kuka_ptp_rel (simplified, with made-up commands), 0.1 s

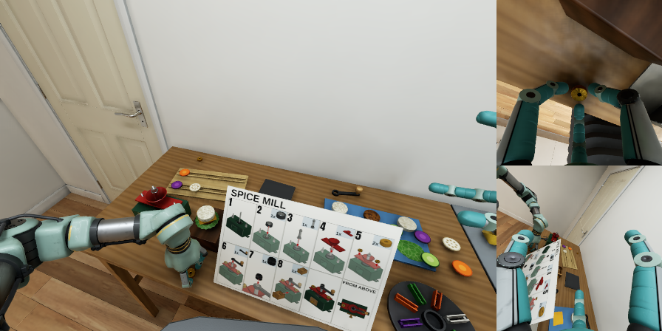R joints 20 44 39 125 -91 101 -143, 361 -291 462, 44 90 -7, 90 -43 9, 142, tips 0 -82 147, 71 41 147, -71 41 147. L joints 59 46 -87 118 -149 100 -5, 386 201 24, 0 0 -100, 68 -73 0, 36, tips 0 24 147, 24 -14 146, -23 -13 147. Torso joints 472. Base. Camera 110 5 669, 77 6 -63, 7 -100 0

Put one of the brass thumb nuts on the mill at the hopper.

L: PTP_REL {A1 -0.02, A2 0.03, A3 -0.02, A4 -0.06, A5 0.02, A6 -0.09, A7 -0.03}
L: GRIP(27.9)
L: SET_thumb({thumb_x 0.0, thumb_y -1.5, thumb_z 0.0})
L: SET_middle({middle_x 1.1, middle_y 0.6, middle_z 0.0})
